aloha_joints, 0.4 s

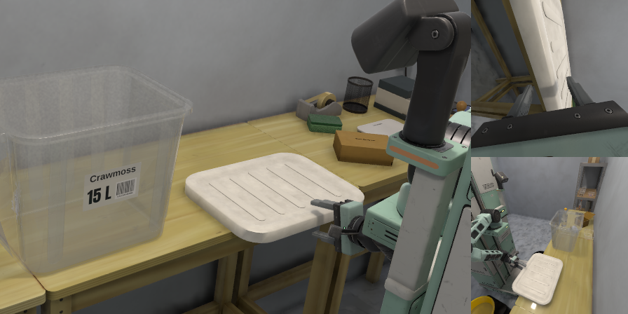R joints 80 88 20 134 -50 -77 43, 568 -320 913, 94 -15 -29, 29 -5 96, 66. Torso joints 842. Camera -140 855 1684, 58 -69 -43, -73 -68 12
[1.401, 1.536, 0.355, 2.333, -0.867, -1.343, 0.748, 0.60, 0.842]

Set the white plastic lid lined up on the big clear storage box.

[1.452, 1.731, 0.314, 2.134, -1.223, -1.521, 0.791, 0.60, 0.842]
